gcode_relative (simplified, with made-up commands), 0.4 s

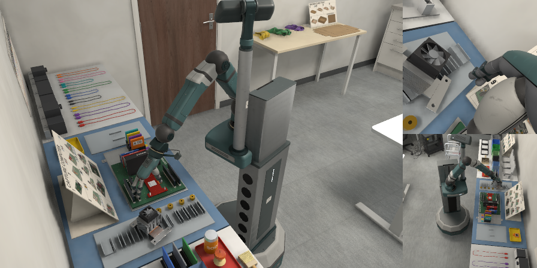R 69 590 149, 0 0 -100, 4 100 0, 96, tips 15 -12 123, 24 106 124, 7 106 125. Base. Camera -748 1117 1064, 58 -59 -57, -72 -70 -1

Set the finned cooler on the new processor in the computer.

G91 G1 X-57.7 Y56.4 Z0.6 A-0.2 B-0.1 C5.1 S96.0
